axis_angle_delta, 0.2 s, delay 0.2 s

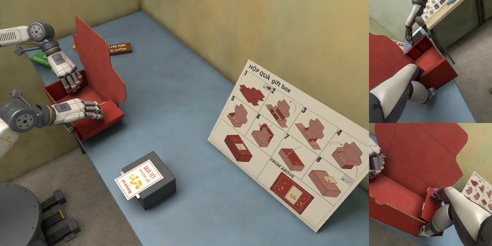R 570 -175 878, 27 13 -95, 94 17 29, 87, tips 15 -4 125, 21 97 125, 4 99 125, -13 99 121, -28 98 106. L 559 68 825, 3 -11 -99, -21 97 -12, 3, tips 16 -42 121, 21 -60 124, 4 -61 124, -13 -62 121, -28 -63 109. Camera 572 -894 1604, 30 58 -76, 89 -46 -1

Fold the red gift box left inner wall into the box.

right position: -0.3 0.0 -1.9; rotation: -0.12 0.99 0.06 3.9; gripper: 7.2; thumb: 0.0 0.1 0.0; index: 0.0 -0.4 0.0; middle: 0.0 -2.0 0.1; ring: 0.0 0.0 0.0; little: 0.0 0.0 -0.1
left position: 0.4 -0.5 0.2; rotation: -0.47 -0.87 0.12 4.0; gripper: 0.0; thumb: 0.1 -0.7 -0.3; index: 0.0 0.4 0.0; middle: 0.0 0.2 0.0; ring: 0.0 0.2 0.0; little: 0.0 0.0 0.0
